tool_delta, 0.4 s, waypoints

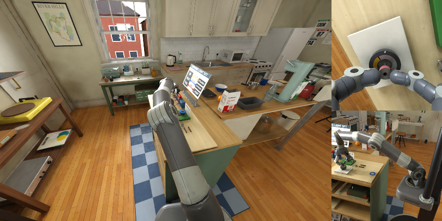R 8 586 729, 1 100 0, 99 0 -15, 12, tips 0 -21 158, 30 106 171, 0 15 160, -30 101 174. Base. Camera 683, 0 59 81, 100 0 0

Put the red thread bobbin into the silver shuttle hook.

R499500506498502500488t500502499i500506496m500495498r500500500 B500500500
